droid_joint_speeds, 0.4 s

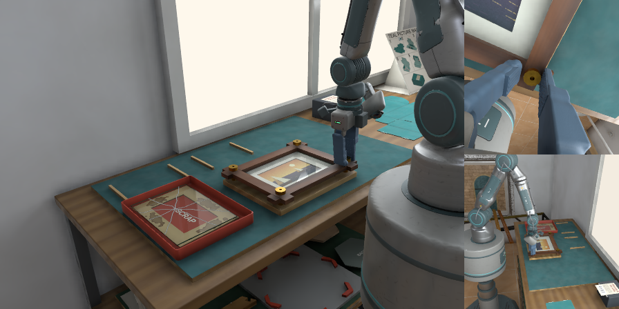R joints 8 25 138 -12 16 163, 385 -61 71, 1 -6 -100, 35 -93 6, 32. Torso joints 227. Base. Camera -416 672 557, 83 -39 -40, -45 -89 -6

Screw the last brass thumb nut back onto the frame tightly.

[0.01, 0.00, 0.01, 0.32, -0.11, -2.26, 0.64, 0.000, 0.000, 0.000, 0.000]
